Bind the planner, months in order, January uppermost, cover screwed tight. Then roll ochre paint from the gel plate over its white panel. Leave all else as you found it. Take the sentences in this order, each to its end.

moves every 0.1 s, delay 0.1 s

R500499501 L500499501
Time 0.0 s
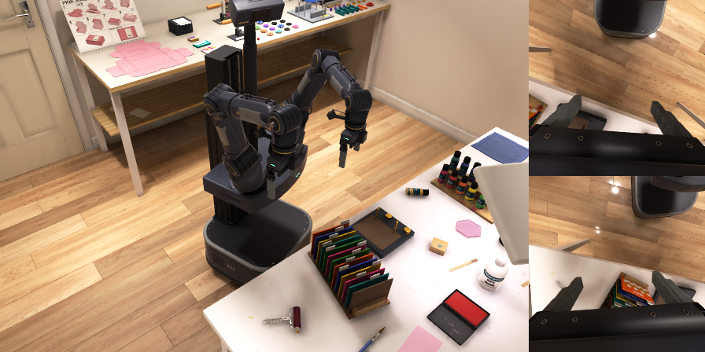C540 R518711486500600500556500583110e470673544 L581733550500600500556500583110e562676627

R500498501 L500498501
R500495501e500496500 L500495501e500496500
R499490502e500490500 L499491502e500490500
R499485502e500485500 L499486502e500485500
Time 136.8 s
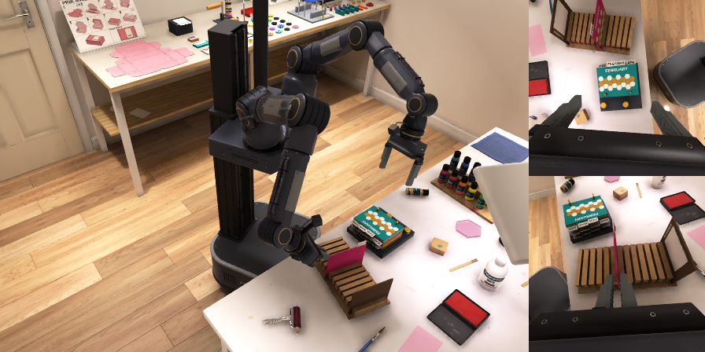C540 R551745449566571527538500407010e532646482 L607715503479594474455514588110e586634585

R513512507
R508508504
R504504503
hold
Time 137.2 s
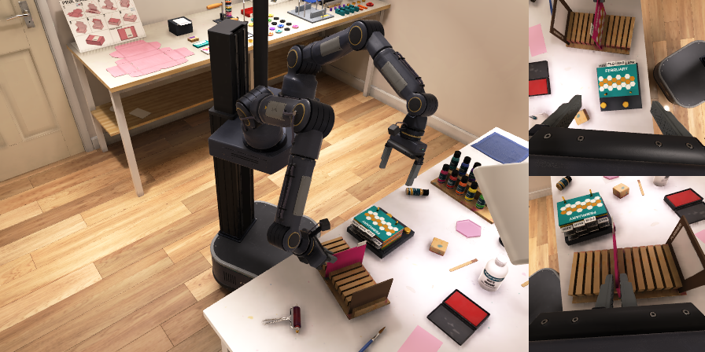C540 R556751451565571527538500407010e535649482 L607715503479594474455514588110e586634585

R500499501500500500490
hold
hold
hold
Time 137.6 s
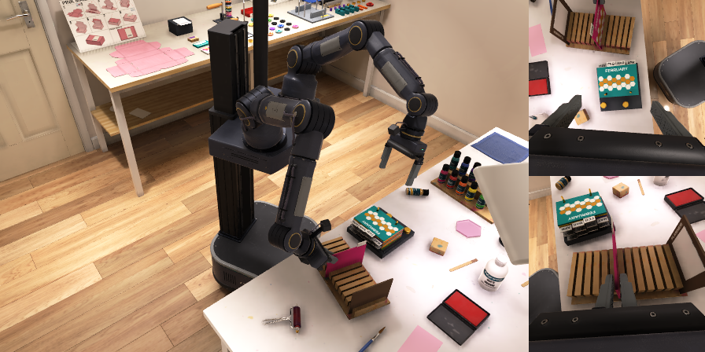C540 R557751451565571527538500407010e535649482 L607715503479594474455514588110e586634585

hold
hold
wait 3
R501495502
R502488503
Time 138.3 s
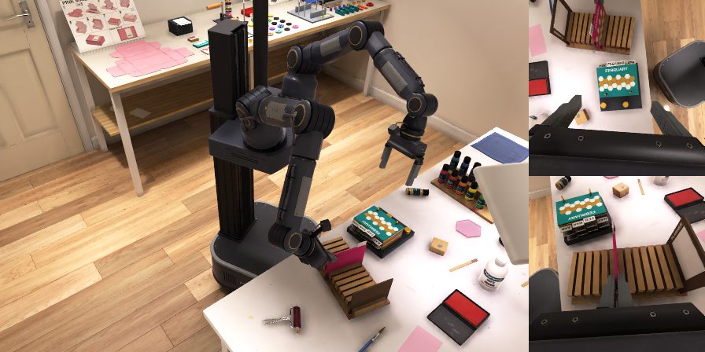C540 R557751451565571527538500407003e535649482 L607715503479594474455514588110e586634585

R506473504e504482512
R511457506501500500500e504471519
R514445507505503499500e499465522
R515442508509507497500e494466520
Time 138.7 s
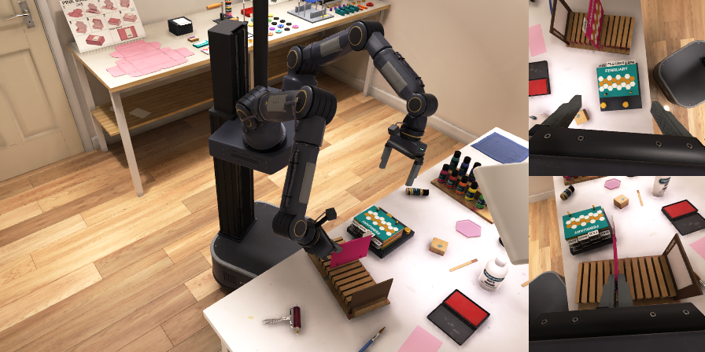C540 R560739452566570527537501407003e536642487 L607715503478594474455514588110e586634585

R512453507515512496500
R510467508520515494500
R509487513523517493500
R511500519524518493500
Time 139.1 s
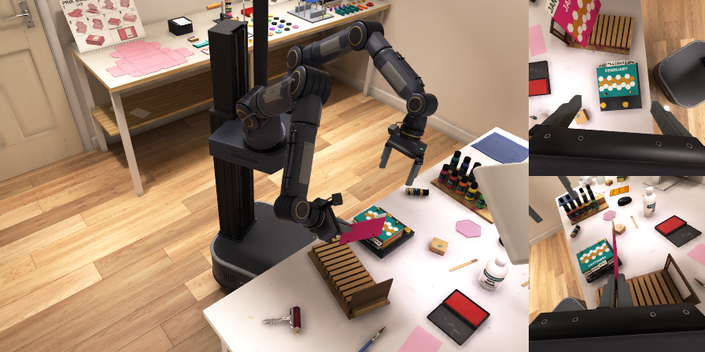C540 R565722455575559530521521405003e533631492 L607715503479594474455514588110e586634585

R514508526524518493500
R515512530524518493500
R516513532524518494500e506512494
R516513533524518494500e508514494
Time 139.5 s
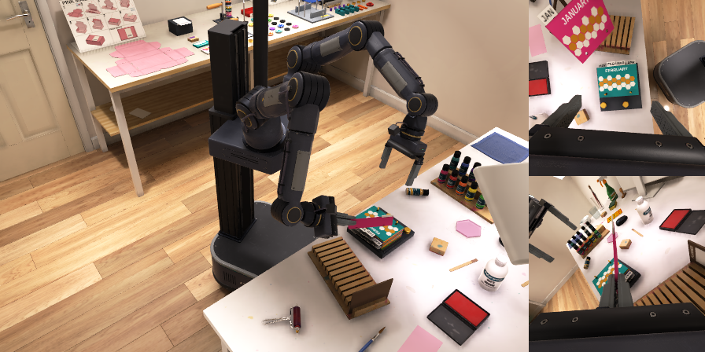C540 R571726465587542526501552415003e532634490 L607715503479594474455514588110e586634585

R516513533523518494500
R516513533523518493500
R516513533524518493500
R516513533524517493500
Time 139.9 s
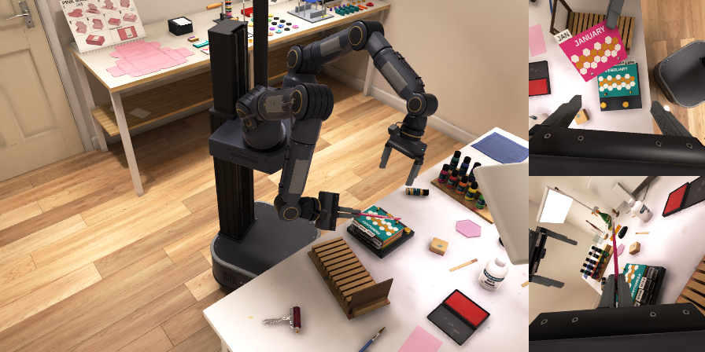C540 R578732479596526513487578439003e534640487 L607715503479594474455514588110e586634585

R515513533523517494500e511527492
R515513532523517494500e513530493
R514512530521516494500e513530494
R512511526519514495500
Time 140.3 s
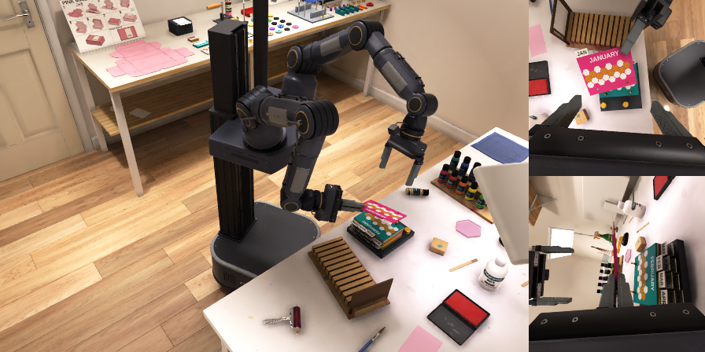C540 R584737491599516496484595472003e538650483 L607715503479594474455514588110e586634585

R508506517512509497500
R504503510506505498500
hold
hold
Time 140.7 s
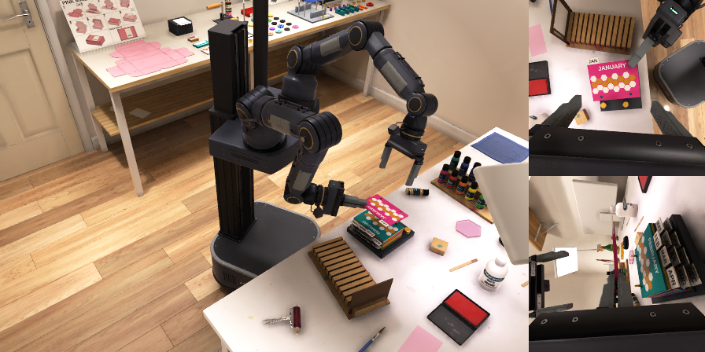C540 R587740498598513486486598489003e541659482 L607715503479594474455514588110e586634585

R500499501500500500500
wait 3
R499501501
R499505501
R498509500
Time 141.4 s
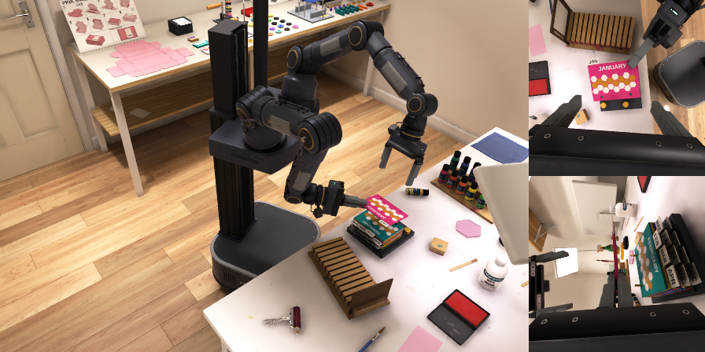C540 R587741498598513486486598489003e541660482 L607715503479594474455514588110e586634585

R499513500
R499514501
R500515502
R500513501
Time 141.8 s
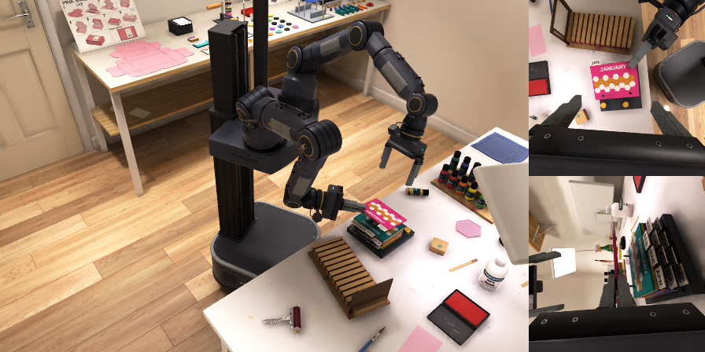C540 R587746497598513486486598489003e541665480 L607715503479594474455514588110e586634585

R500511501
R499509501
R499505501
R500503501500500500510
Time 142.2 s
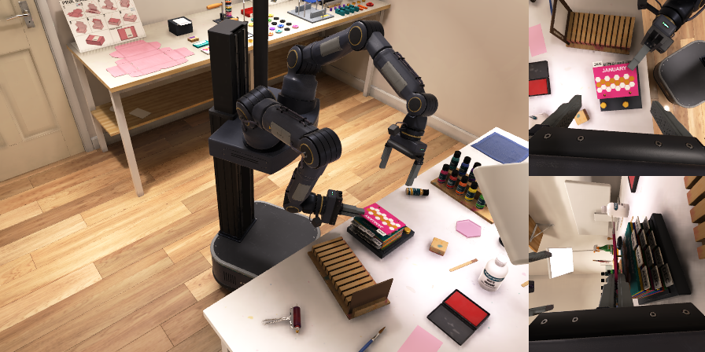C540 R587751497598513486486598489003e542671480 L607715503479594474455514588110e586634585

R500501501500500500507
hold
hold
R499498501
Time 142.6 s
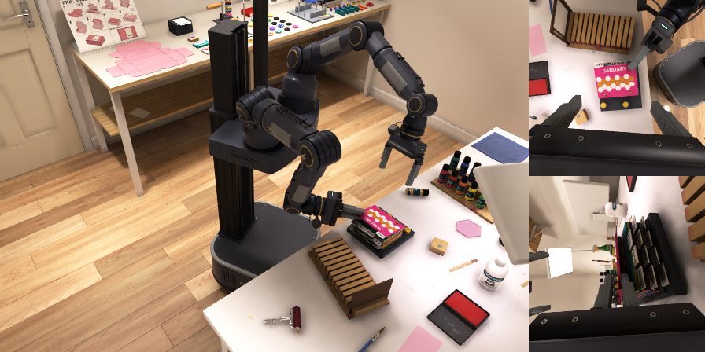C540 R587752497598513486486598490010e542672480 L607715503479594474455514588110e586634585

R497498502e503500502
R492498502
R483497504
R473496505e482504489
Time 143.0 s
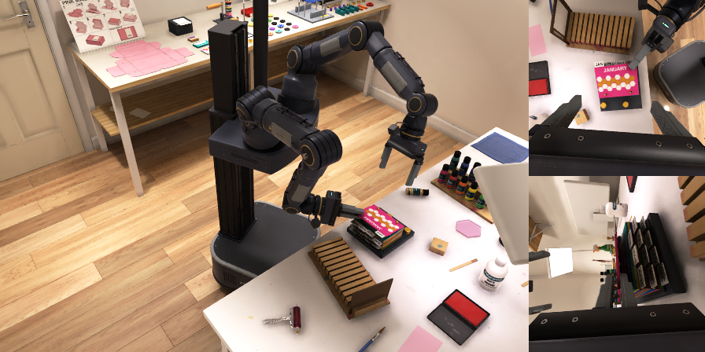C540 R586752498598513486486598489010e542672480 L607715503479594474455514588110e586634585

R467495506e469506483
R467495505e461506481
R474495501498499500500e470501487
R483496495496496501500
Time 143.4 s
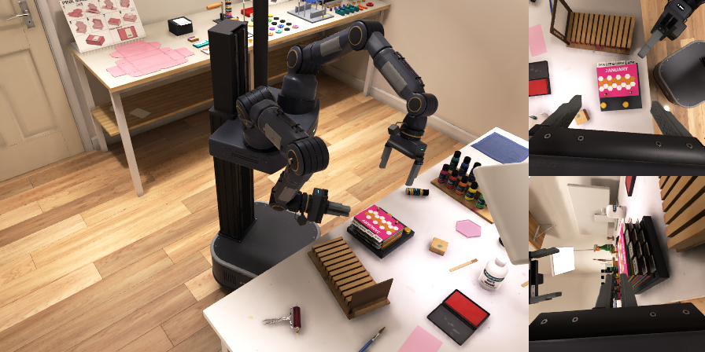C540 R574750499598513486485598489010e531674474 L607715503479594474455514588110e586634585

R491496482490492502500
R494496471485488504500
R495495461480485505500
R495494457479484506500e503471508
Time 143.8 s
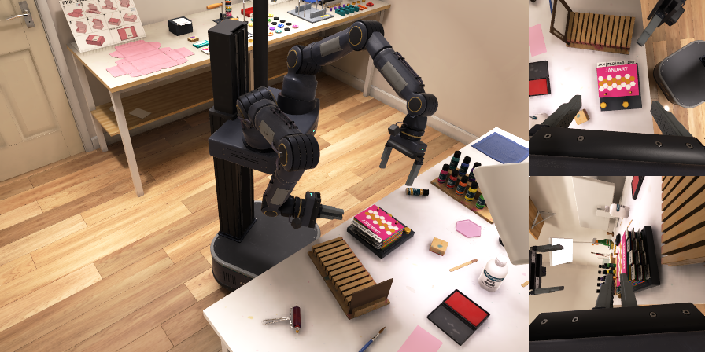C540 R569749492599515494484596475010e527667473 L607715503478594474455514588110e586634585

R494494455477484506500e505476508
R494494455477483506500
R494494455477483506500
R494494453477483506500
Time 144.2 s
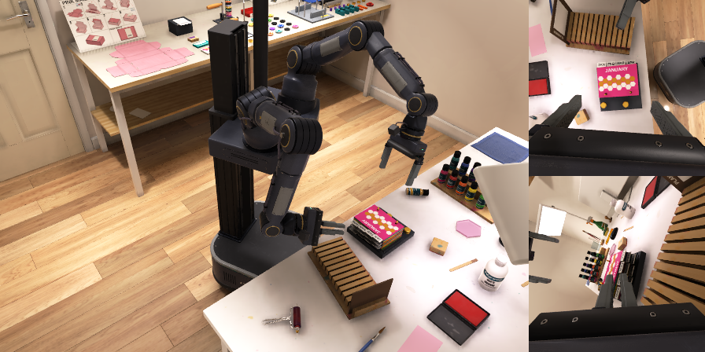C540 R567747474596524512487582444010e528657476 L607715503479594474455514588110e586634585

R495495456478484506500
R495495455477484506500e504501501
R495494455477483506500e504505500
R494494455477483506500e503509498
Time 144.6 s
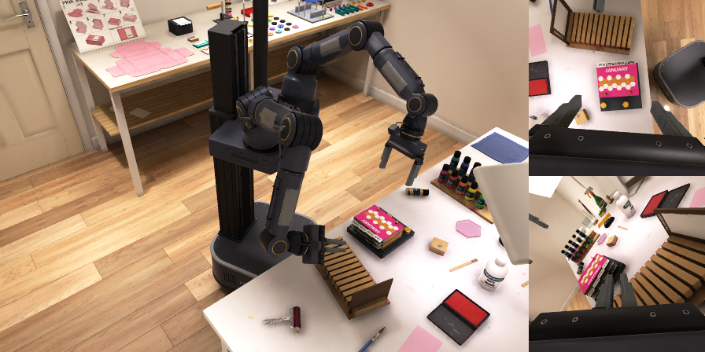C540 R564745454589538524497558419010e528655477 L607715503479594474455514588110e586634585

R494495454477483506500
R494494455477484506500
R494494456477484506500
R494494456478484506500
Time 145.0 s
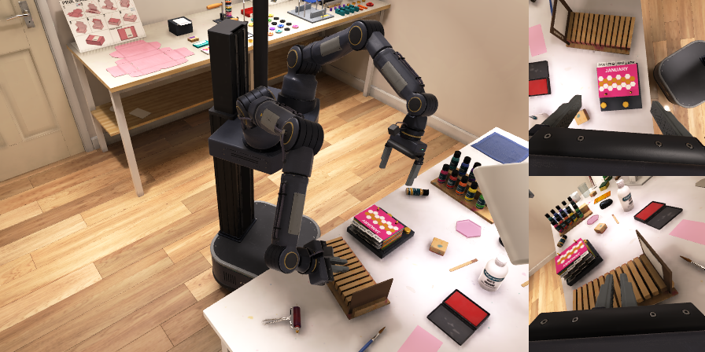C540 R562743435578554530516530406010e528659475 L607715503479594474455514588110e586634585

R495495460480485505500
R496496467483488504500
R497497479488492503500
R499497489493496501500
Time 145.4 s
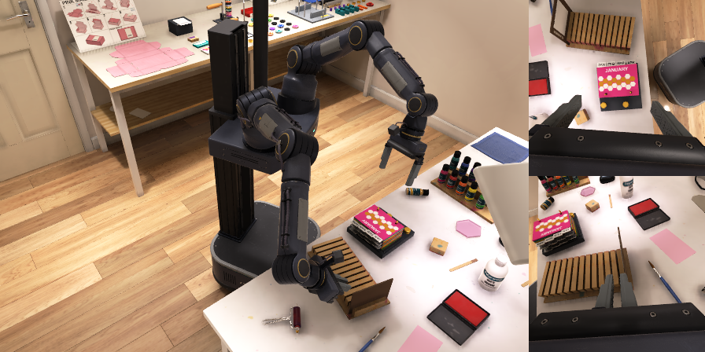C540 R560741418567568529535505406010e525667472 L607715503479594474455514588110e586634585

hold
hold
hold
hold
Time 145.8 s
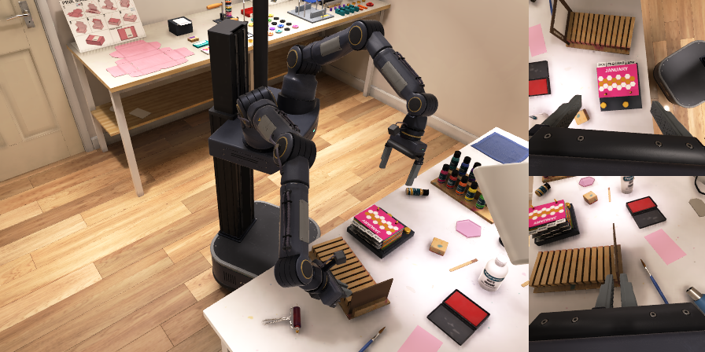C540 R560741415565571527538500408010e524668472 L607715503479594474455514588110e586634585

R501500502
R504503503500500501500
R510510506
R516516509
R519519510e513512503
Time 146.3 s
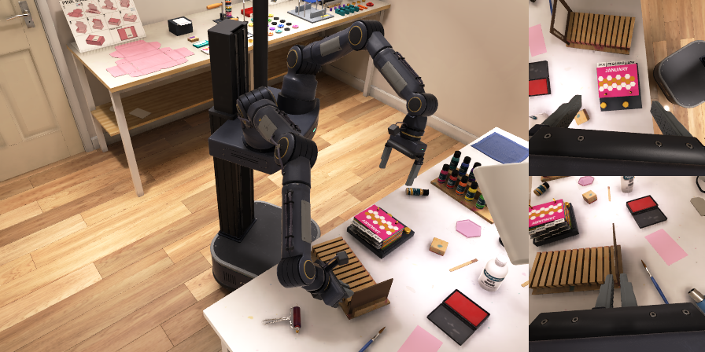C540 R562743416565571527538500408010e525669472 L607715503479594474455514588110e586634585

R518518509e512514503
R513513507
R507507505
hold
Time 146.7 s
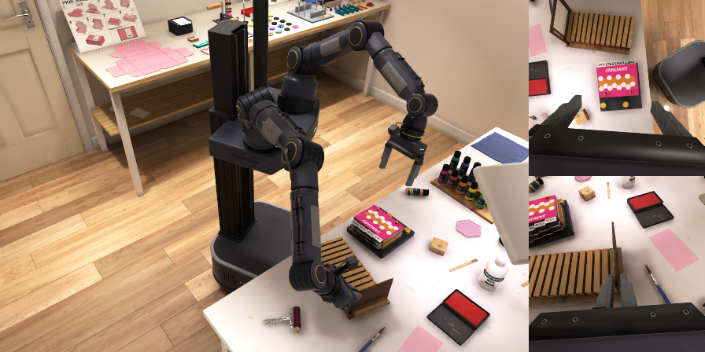C540 R569751419565571527538501408010e530673473 L607716503478594474455514588110e586635586

R500500502499500500490
R499499501
hold
hold
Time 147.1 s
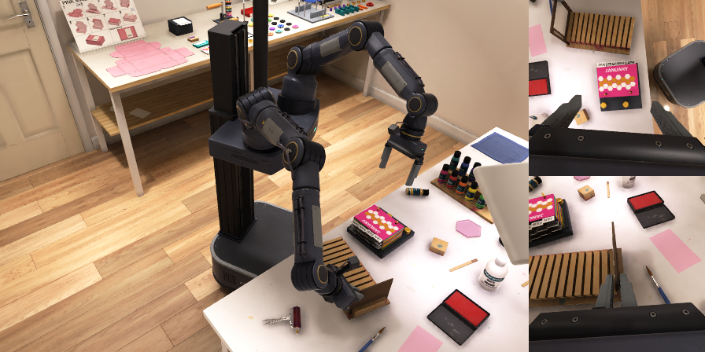C540 R570751419565571527538500408010e530673474 L607715503479594474455514588110e586634586

hold
R500498501500500500500
hold
hold
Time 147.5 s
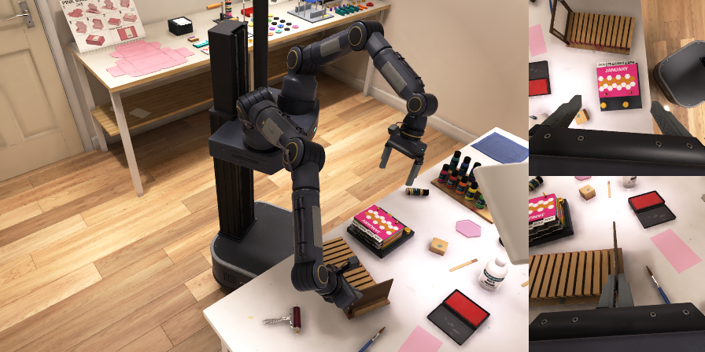C540 R570751420564571527539500408004e530673474 L607715503479594474455514588110e586634586

hold
R499494501
R498488500
R495471499
R493456498501502499500
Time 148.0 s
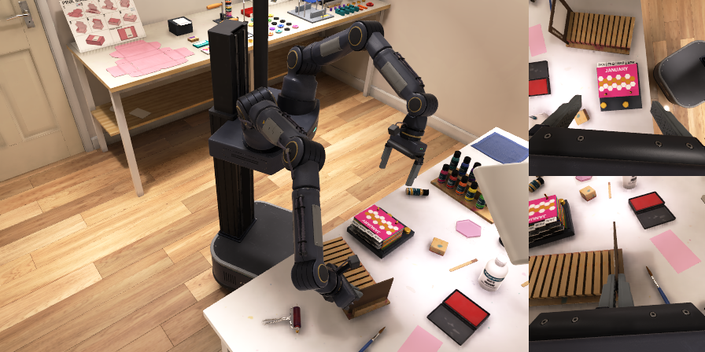C540 R569749419564571528539501408004e530672474 L607715503479594474455514588110e586634586

R491442497504504498500
R490439498509507497500
R491448501516511496500e488485499
R495464506521515494500
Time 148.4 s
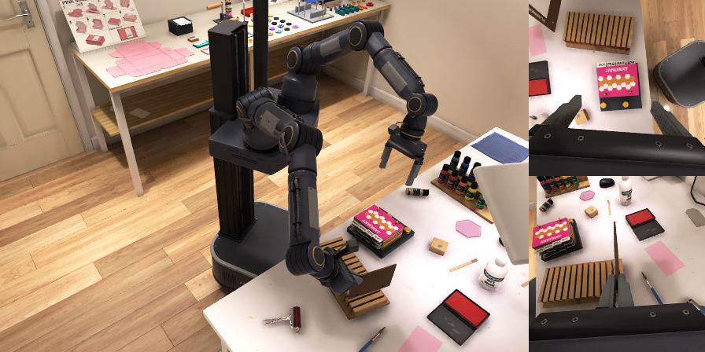C540 R566729418567569528534505406004e527660475 L607715503478594474455514588110e586634586

R503486520523517493500
R509500534524519493500
R514508548524518494500
R516512557525518494500
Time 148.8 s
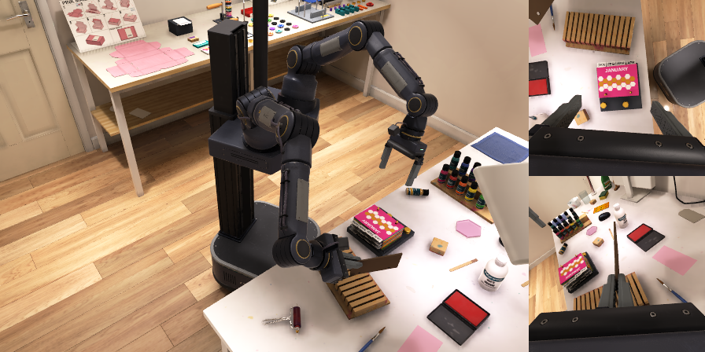C540 R567721424580553529513532406004e526653477 L607715503478594474455514588110e586634585

R517514560524517493500e511482513
R516515560524517494500e510487511
R516515560524518494500e508492508
R516514560524518494500e507497505
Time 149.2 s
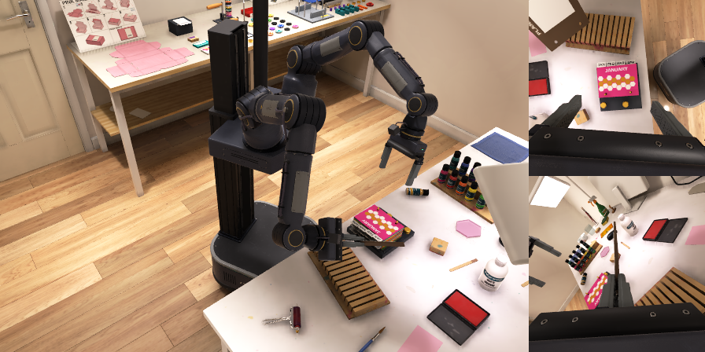C540 R574727448591535523495563422004e530644482 L607715503478594474455514588110e586634585

R516515561524518493500e508504502
R516515561524518493500e509510499
R515515560524518493500e511518496
R515514559524517494500e513524495
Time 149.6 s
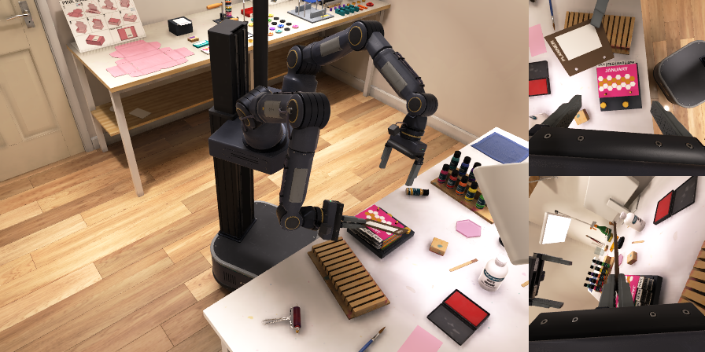C540 R581733471597521507485585450004e533644483 L607715503478594474455514588110e586634585

R514513553522515494500e515529495
R512511547519514495500
R508507531512509497500
R504503517506505498500
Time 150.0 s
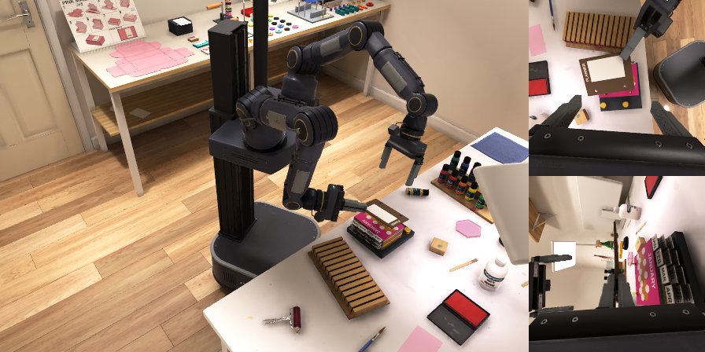C540 R587739493599514490485597483004e538655482 L607715503478594474455514588110e586634585

R501501507
R500500503501500499500
hold
hold
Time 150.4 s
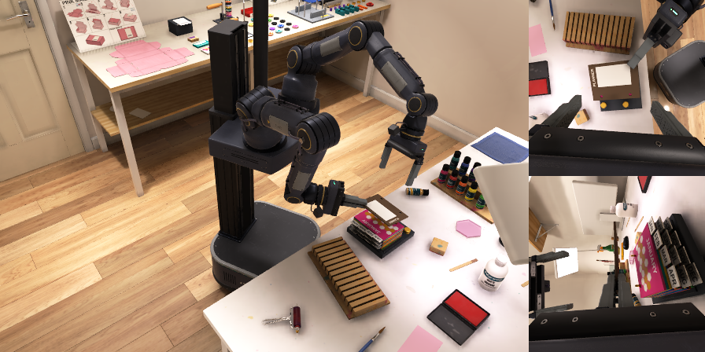C540 R588740497598513486486598490004e540659481 L607715503479594474455514588110e586634585

R499500501
R499503501
R498508500
R498512500
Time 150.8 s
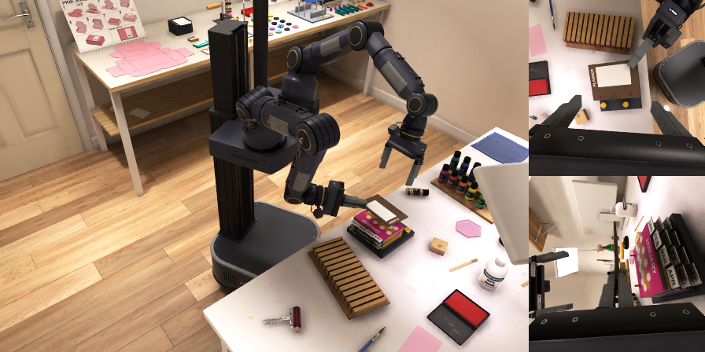C540 R588741497598513487486598490004e540660481 L607715503479594474455514588110e586634585

R498515500
R499516501
R500514501
R500512501e506513501
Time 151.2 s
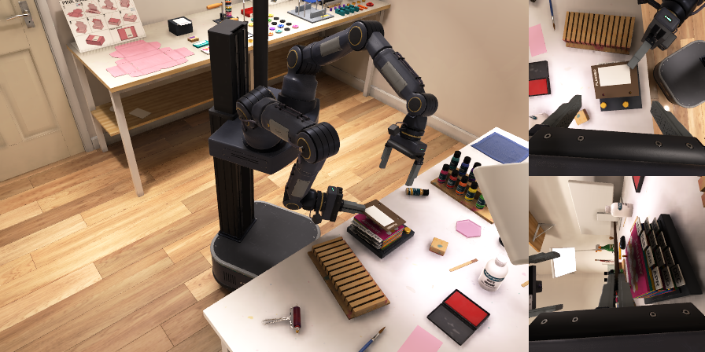C540 R587747497598512487486598490004e540667479 L607715503479594474455514588110e586634585

R500508501e505507501
R500504501500500500510
R499501501500500500506
hold
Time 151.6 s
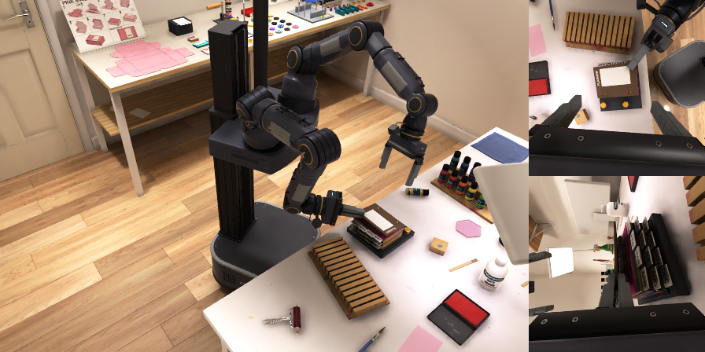C540 R587751497598513487486598490004e541671479 L607715503478594474455514588110e586634585

hold
hold
hold
hold
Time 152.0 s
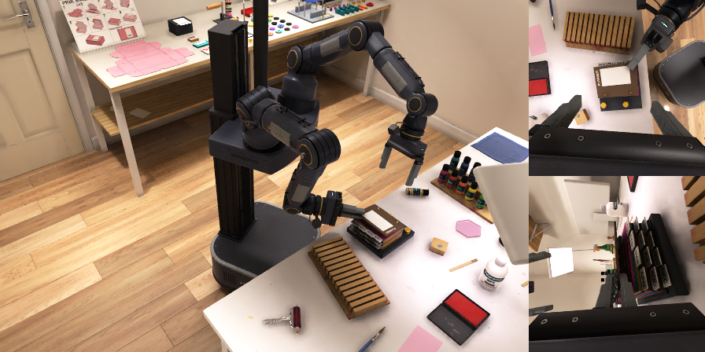C540 R587751497598513487486598490009e541671479 L607715503479594474455514588110e586634585

R498498502
R494498502
R486497503
R479497504
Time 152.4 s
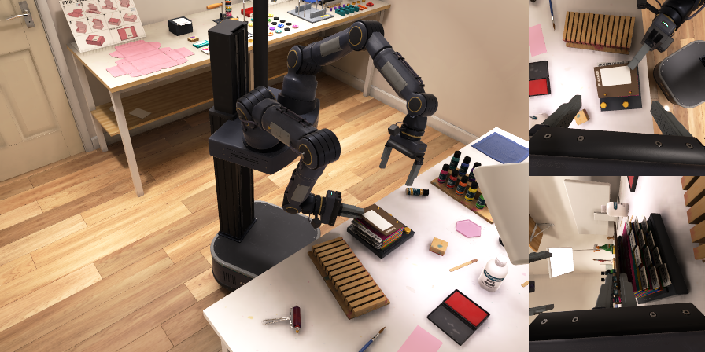C540 R586751497598513487486598490009e541671479 L607715503479594474455514588110e586634585

R476496504
R477496504e486503492
R483497503e484501491
R490498502e485503493
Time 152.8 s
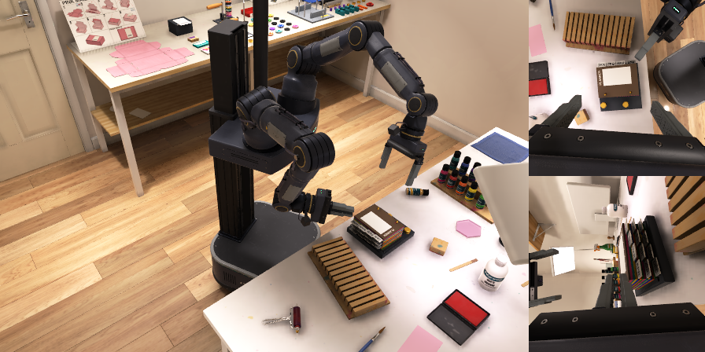C540 R577750498598513487486598490009e536672477 L607715503479594474455514588110e586634585

R496499502
hold
hold
hold
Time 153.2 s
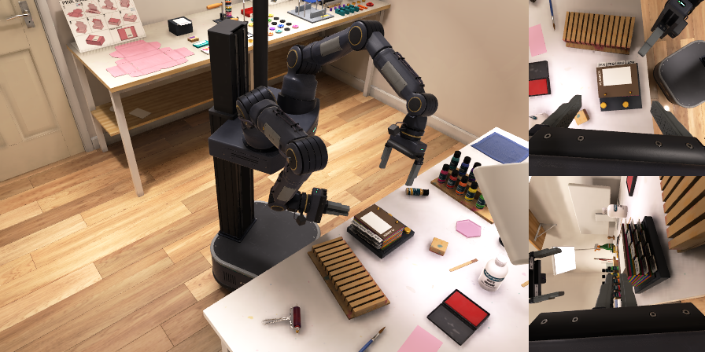C540 R575749499598513487486598490009e533672475 L607715503479594474455514588110e586634585

R499498504497499500526 L502499504499499501500
R498497508494496501500 L506499507499498503500
R498495520486490501500e503496501 L517499517497495507500
R498492532477483501500e503494502 L528498526495492511500
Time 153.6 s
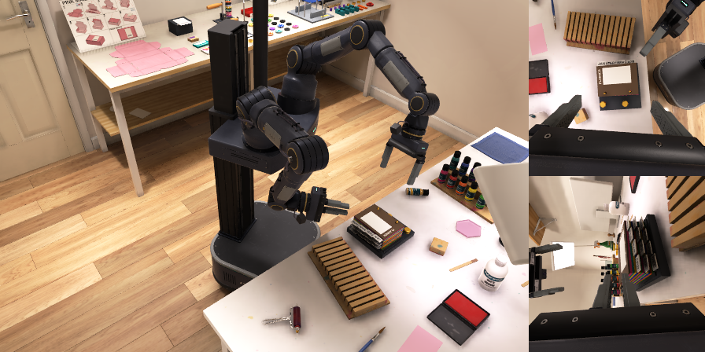C540 R574749501599513490486598484022e533672475 L609715505476593472453514587110e587634586

R502490545469476500500 L538497538493488514500
R507490554465470499500 L543494544491486515500
R511492558464467496500 L543493547489485515500
R511494559464466494500e541480532 L542492548489484514500
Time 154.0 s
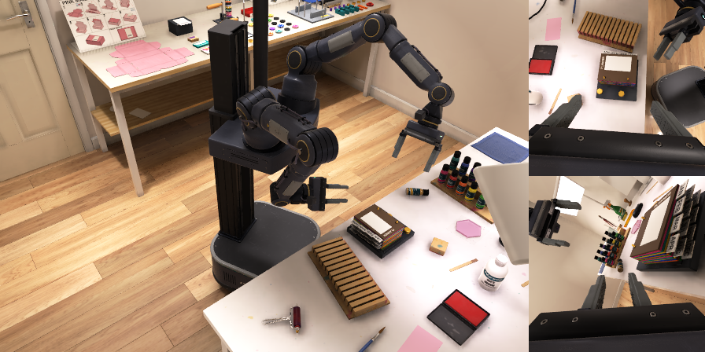C540 R576745519597514520500580441035e539669479 L625714520465584458436512576110e600634600

R510496559465466492500e541479537 L536492545490486512500
R510497560466465490500e540476543 L529492539491488510500
R509499558468465488500 L517494525494492506500
R507501557469464486500 L509496514497496503500
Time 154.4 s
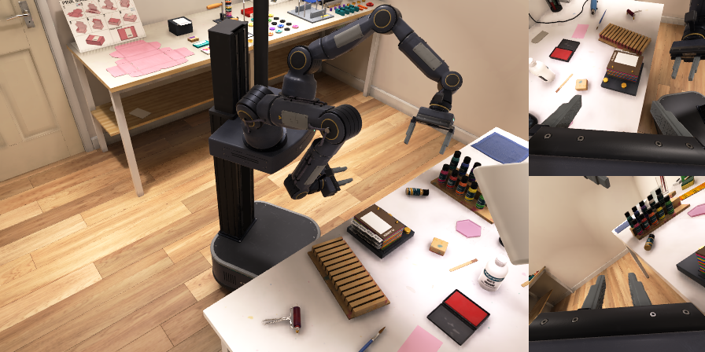C540 R581744543580522555543542420035e556660493 L639711537462571440421510561110e610633619

R504502554470464484500
R502503553470464483500e523472557
R501503553471464482500e519471563
R500503549473466482500e511473560
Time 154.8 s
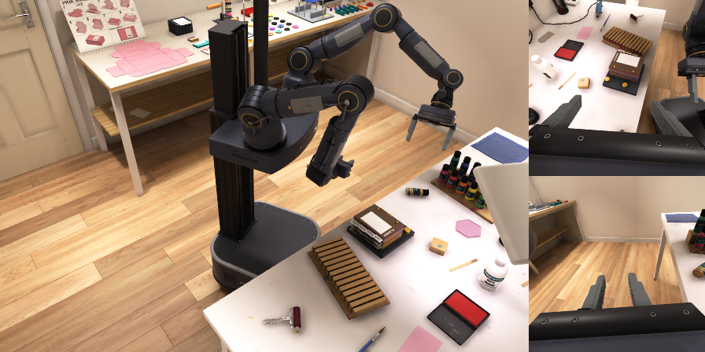C540 R583745566552536578584496446035e567649514 L640711538463569438420510559110e611633622

R500503543477469482500e506476555
R499502535482474484500
R499501524488483489500
R499500513493491494500
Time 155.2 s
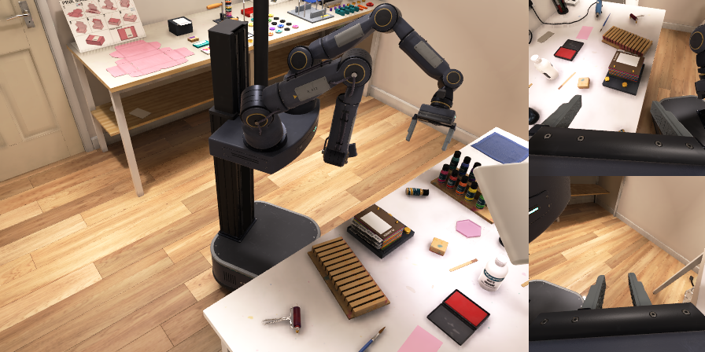C540 R583747582529551581593464490035e570639537 L640711539463569438420510559110e611633622

R499500505
hold
hold
hold
hold
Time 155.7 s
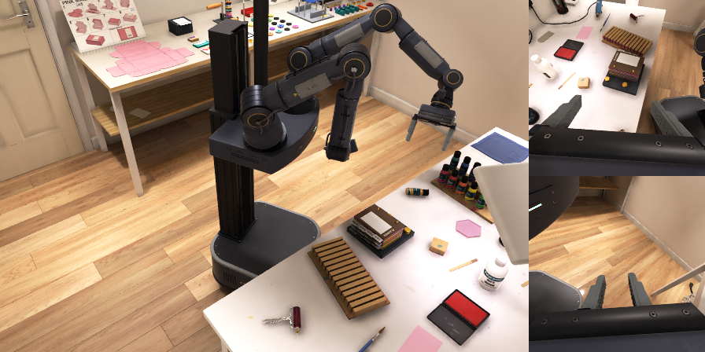C540 R583747584527553580592461495035e570637541 L640711539463569438420510559110e611633622

hold
R498500499
L498499499
R498500499
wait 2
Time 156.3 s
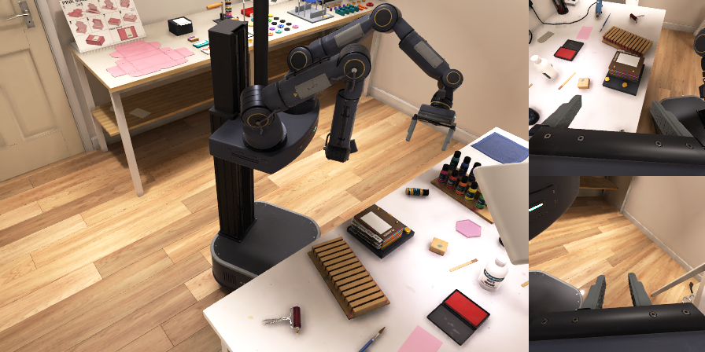C540 R583747584527553580592461495035e570637541 L640710538463569438420510559110e611633622

R500501498498498499500
R502504494496496496500
R507511484490490490500
R511518473484483484500
